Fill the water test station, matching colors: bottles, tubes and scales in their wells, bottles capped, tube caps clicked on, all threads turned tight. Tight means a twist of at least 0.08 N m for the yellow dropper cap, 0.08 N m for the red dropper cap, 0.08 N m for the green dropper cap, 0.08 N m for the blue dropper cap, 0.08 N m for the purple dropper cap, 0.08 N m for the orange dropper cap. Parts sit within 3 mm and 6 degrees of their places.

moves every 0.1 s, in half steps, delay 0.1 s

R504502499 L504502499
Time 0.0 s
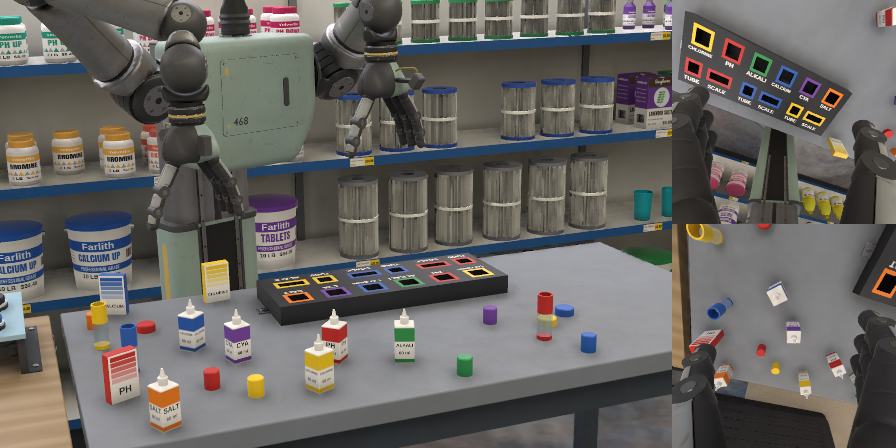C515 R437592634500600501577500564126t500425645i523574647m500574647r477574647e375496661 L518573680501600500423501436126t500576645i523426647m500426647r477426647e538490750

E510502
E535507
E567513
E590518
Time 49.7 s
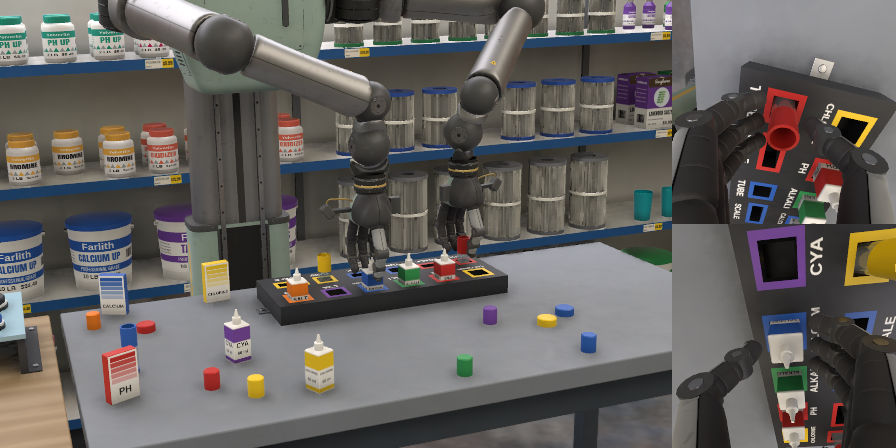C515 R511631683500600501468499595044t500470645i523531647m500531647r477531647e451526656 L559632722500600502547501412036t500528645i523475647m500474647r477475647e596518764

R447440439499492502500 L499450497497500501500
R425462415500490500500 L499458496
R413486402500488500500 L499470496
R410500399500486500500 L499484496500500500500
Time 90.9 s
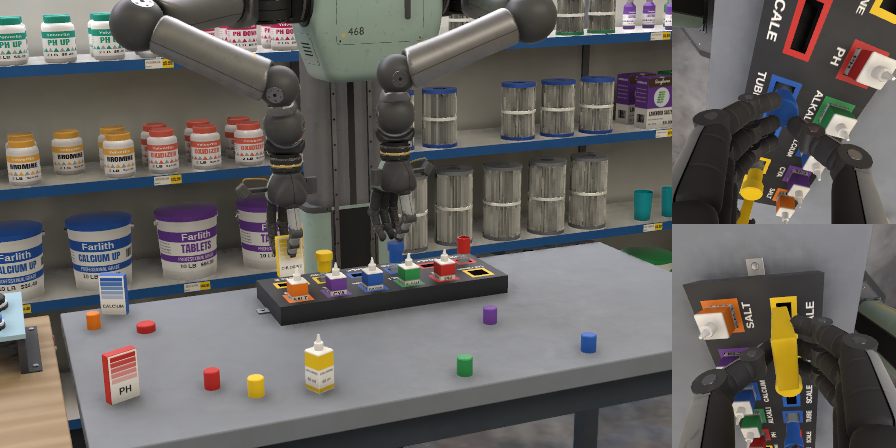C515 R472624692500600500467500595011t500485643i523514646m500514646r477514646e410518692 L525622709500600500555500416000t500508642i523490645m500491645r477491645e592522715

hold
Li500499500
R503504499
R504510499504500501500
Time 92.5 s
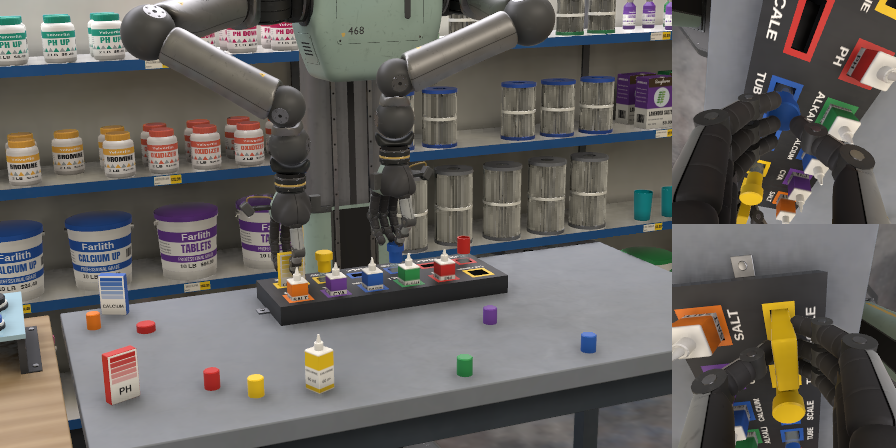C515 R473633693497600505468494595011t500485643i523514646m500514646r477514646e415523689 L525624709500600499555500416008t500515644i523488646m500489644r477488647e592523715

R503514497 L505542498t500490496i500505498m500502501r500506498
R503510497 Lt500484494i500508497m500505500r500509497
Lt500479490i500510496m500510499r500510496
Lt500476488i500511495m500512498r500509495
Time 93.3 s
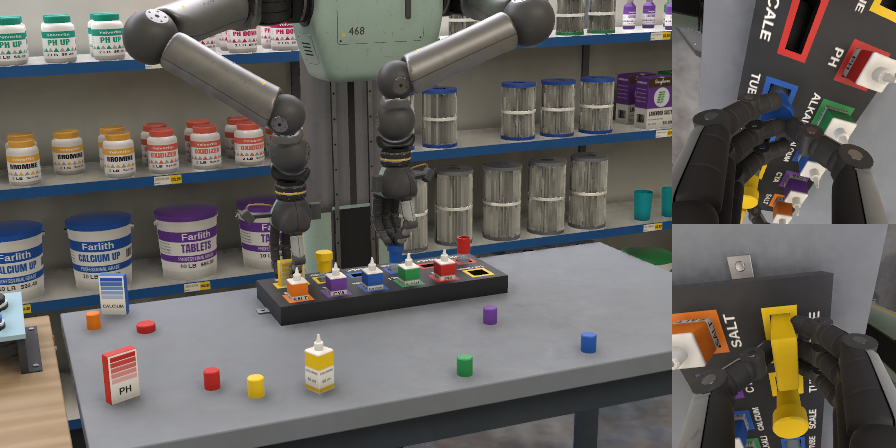C515 R473636693497600506468494595011t500485643i523514646m500514646r477514646e415525689 L526625708501600499555499416000t500509641i523489645m500495641r477501641e591524715

L498502506t500493498i500503499m500495503r500491503e501490498
Ri500501500m500501500r500501500 L499490504t500510502i500490500m500484504r500479504
R503504499t500500499 L502488501t500523503i500480501m500477504r500472504
Rt500498500i500502500m500502500r500502500 L504490499t500525504i500479502m500480503r500476503
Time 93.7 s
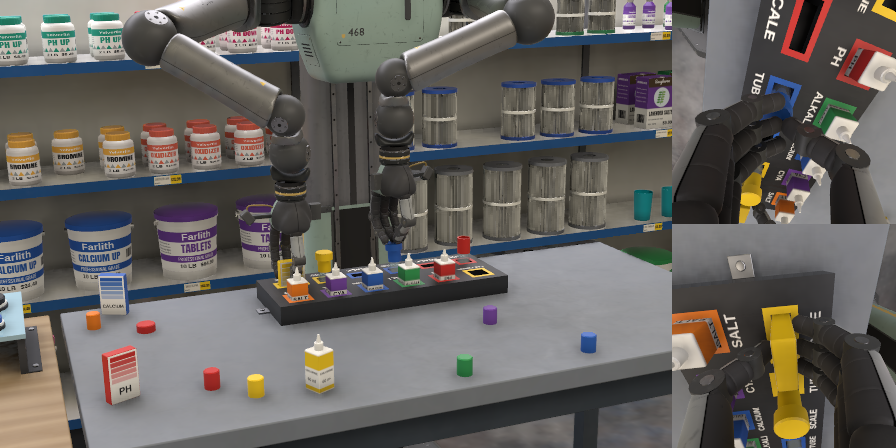C515 R473636692497600506468494595015t500483644i523516646m500516646r477516646e415525689 L525624708500600500555500416000t500507641i523491645m500489644r477493644e591522715

Rt500494500i500506500m500506500r500505500 L504496499m500487501
R503502499t500493501i500506500m500506500r500505500 Lt500510501
R503492499m500504500 L501504496r500498500
R501478496t500498501i500502500 L501506496
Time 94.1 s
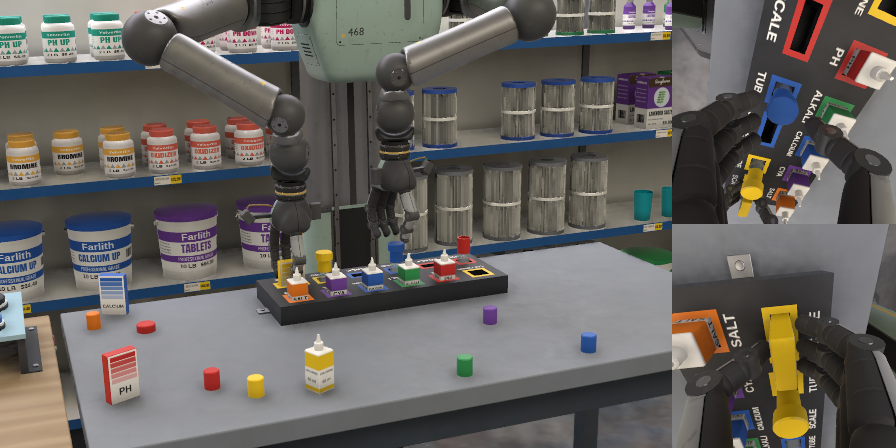C515 R473636693497600506468494595024t500479644i523520647m500520646r477520646e415525689 L525622709500600500555500416042t500530645i523471647m500470647r477470647e592521715

R499458496
R492442499t500499500i500501500m500501500r500501500e466464518
R463434496500504500500t500499500e445454538 L503506499
R432440489500508500500r500501500
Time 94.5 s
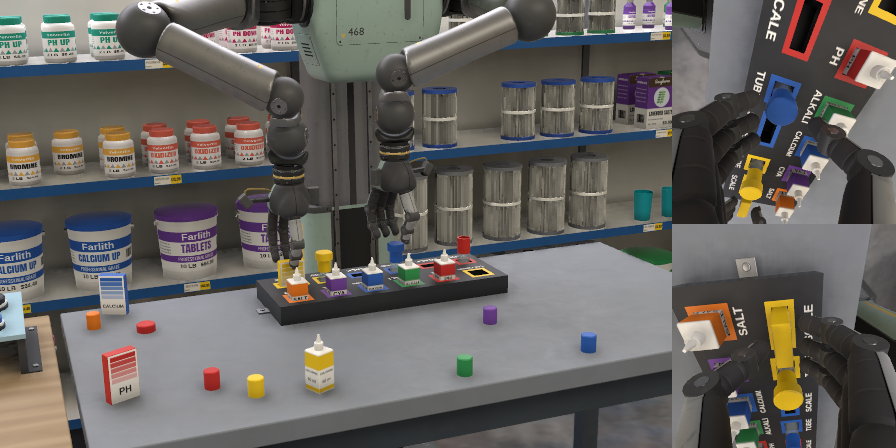C515 R472626692498600505468494595028t500477645i523522647m500522647r477522646e412520691 L525622708500600500555500416045t500532645i523470647m500469646r477470647e592521715

R405464487500512500500 L500510500
R389488485497516501500 L501514498
R381498483497520501500 L501518498
R383502483497520501500 L503518497
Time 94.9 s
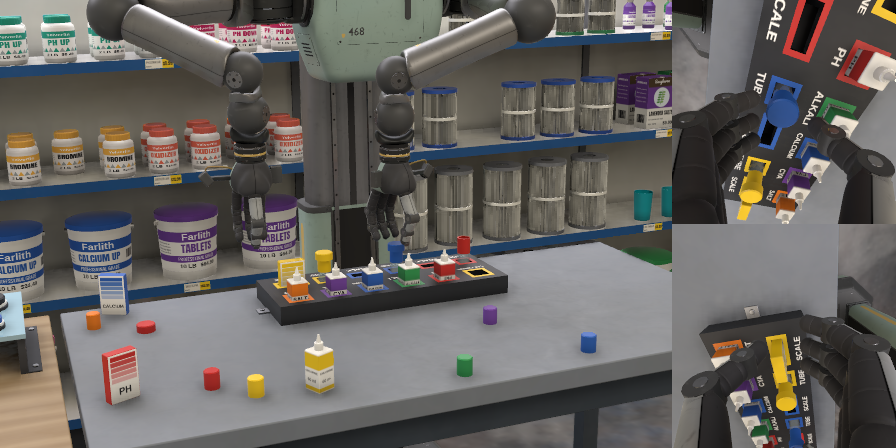C515 R452617690498600504477495597029t500476645i523523647m500523647r477523646e394514707 L525623709500600500555500416045t500532645i523470647m500469646r477470647e591522715

R385504484497518501500 L505518498
R387504485497518501500 L505516498t500499500i500502500m500501500r500502500
R385502484497518501500 L503512497t500495500i500505500m500505500r500505500
R385502484496518499500 L501508498m500508500
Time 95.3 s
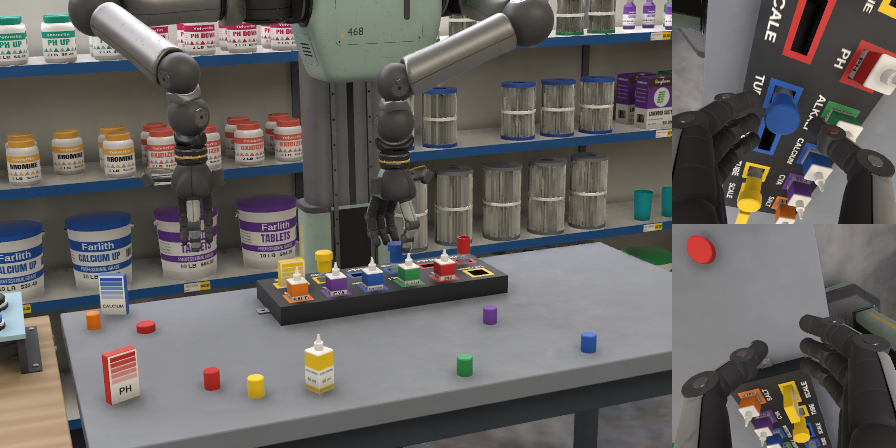C515 R423617687499600503493497600029t500476645i523523647m500523647r477523646e381512730 L525627709500600500555500416044t500532645i523471647m500470646r477470647e591524715

R385504484496518499500e475496586 L501506498t500495500i500505500m500505500r500505500
R391506486498518499500e484502573 Lt500495500i500505500m500505500r500505500
R409510488497514501500 Lt500495500i500505500m500504500r500505500
R430516489497508501500 Lt500498500i500501500m500501500r500501500
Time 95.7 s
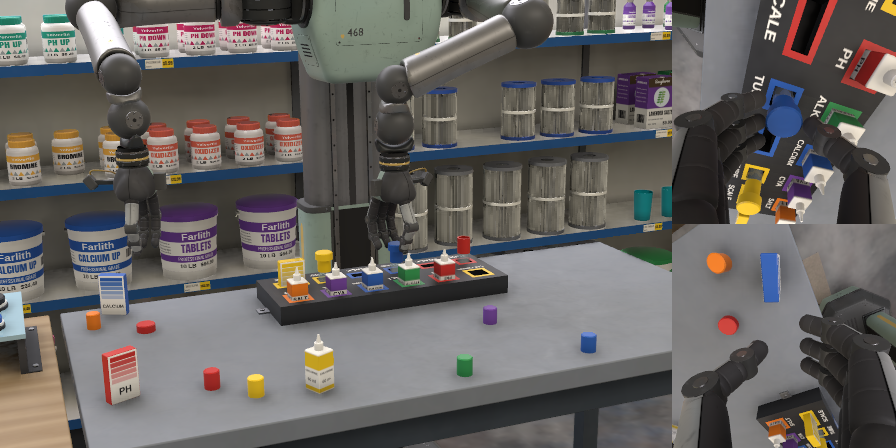C515 R398618684501600501507499600029t500476645i523523647m500523647r477523646e378511741 L525627709500600500555500416033t500526645i523477647m500476646r477476647e591524715

R458520492499504502500 Lt500486495i500506498m500507498r500507498
R483520494 Lt500473488i500513495m500515495r500513495
R497514497 Lt500470485i500516494m500519493r500516494
Lt500477489i500510496r500510496
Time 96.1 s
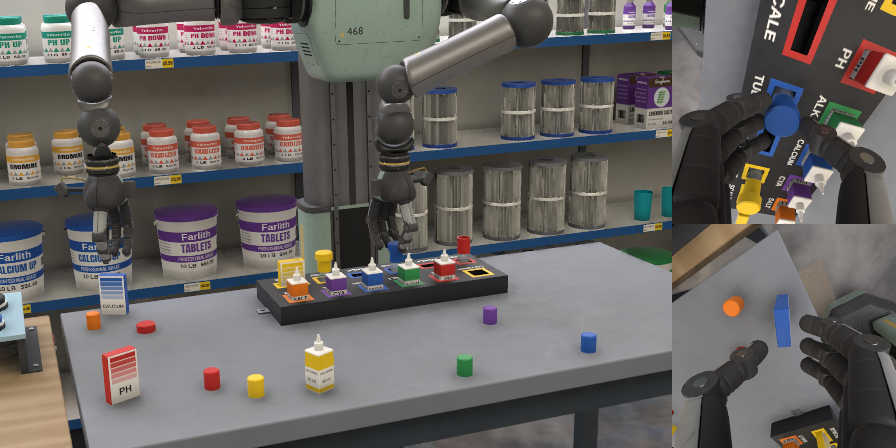C515 R390621682500600500509500600029t500476645i523523647m500523647r477523646e378511740 L525627709500600500555500416028t500520643i523482645m500475647r477483645e591524715

Lt500482493i500510498r500504500
Lt500486495i500508498m500519496r500499502
R503504497 Lt500489497i500507499m500517496r500496502
R503512497 L503498497t500491498i500505499m500515497r500496502
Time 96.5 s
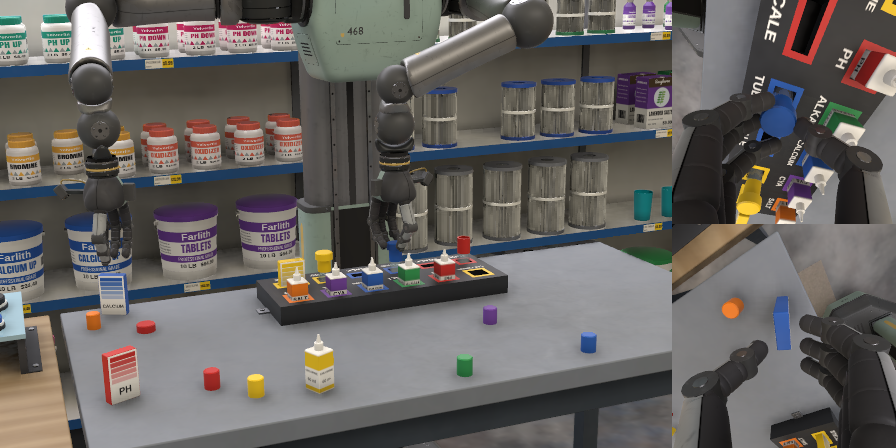C515 R389621683500600500509500600029t500476645i523523647m500523647r477523646e378511740 L525627709500600500555500416027t500518643i523483645m500473647r477492642e591524715

R503520497 L503492497t500495499i500502500m500513497r500494502
R503534497 L503490499t500499500i500499500m500509498r500493502
R503546497 L503492499t500501500i500497501m500508498r500493502
R503552497 Lt500501500
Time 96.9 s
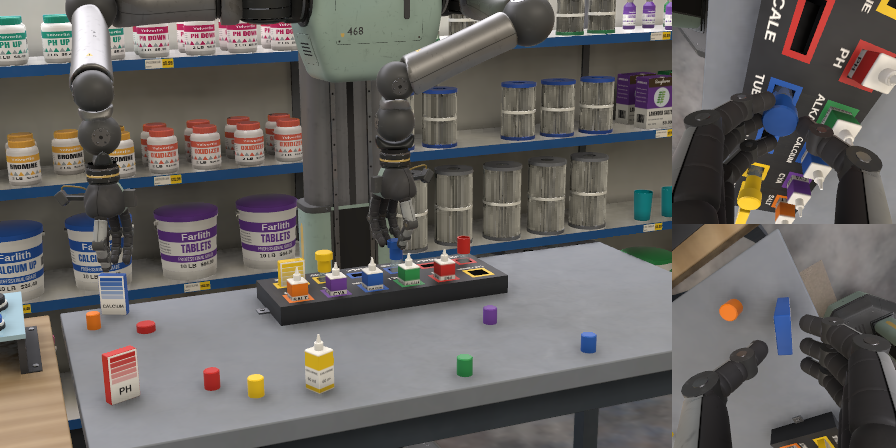C515 R390626682500600500509500600029t500476645i523523647m500523647r477523646e379512738 L525625709500600500555500416029t500520644i523483646m500474647r477486645e592523715

R503552499t500501500i500498500m500498500r500499500 Li500497501m500506499r500496501
R503538499t500505500i500495500m500495500r500495500 Li500499500m500508498r500498500
R503524499 L503502499t500496499i500501499m500508498r500501500
R503512499t500505500i500495500m500495500r500495500 Lt500494498i500502499m500508498
